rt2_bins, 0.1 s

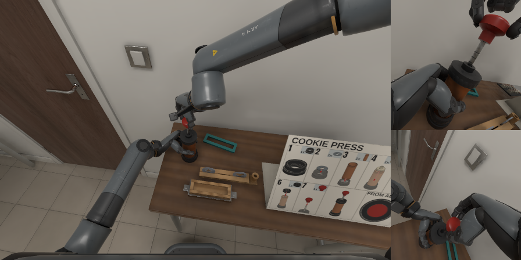R 516 30 243, 0 -1 -100, 90 44 0, 37, tips 17 16 124, 25 68 125, 6 73 124, -13 40 67. L 514 12 80, -14 -89 -44, -98 18 -4, 36, tips 17 -16 123, 25 -66 124, 6 -72 124, -14 -43 56. Base. Head 0 53. Camera 124 0 698, 61 0 -79, 0 -100 0

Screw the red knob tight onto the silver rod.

0 128 128 127 128 128 105 205 129 135 126 128 124 127 128 125 127 128 128 126 128 128 128 128 128 128 199 128 128 128 128 128 128 128 128 128 128 128 128 128 128 128 128 128
